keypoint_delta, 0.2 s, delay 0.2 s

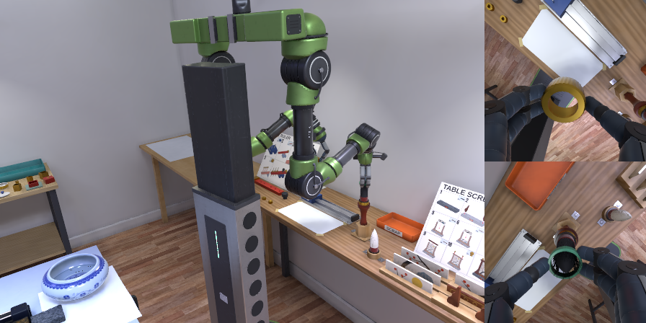R 451 678 1511, 0 100 0, -20 0 -98, 32, tips 0 -26 145, 12 23 146, -12 23 146. L 273 620 1676, -8 100 3, 93 8 -37, 43, tips 0 30 145, 12 -31 146, -12 -30 146. Base. Camera 1735, -3 34 94, 100 9 0

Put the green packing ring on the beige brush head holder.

R500455442493500485505500513t500511497i500491498m500490497 L500500500487498505514500495t500480494i500517496m500517496 B500500500
